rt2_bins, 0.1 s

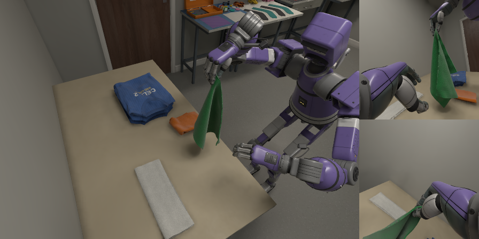R 647 -66 1248, 25 2 -97, 96 9 25, 0, tips 19 37 126, 19 53 126, 4 48 126, -12 47 122. L 612 140 1032, 11 -70 -71, -72 43 -54, 54, tips 15 -12 124, 21 -81 125, 4 -82 126, -13 -82 122. Base. Camera 1061 418 1697, -34 -60 -73, -88 48 2

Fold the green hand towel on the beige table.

0 128 128 128 128 128 128 255 128 128 128 128 128 128 128 128 128 128 128 128 132 124 126 123 139 130 115 128 128 128 128 129 128 128 128 128 128 128 128 128 128 128
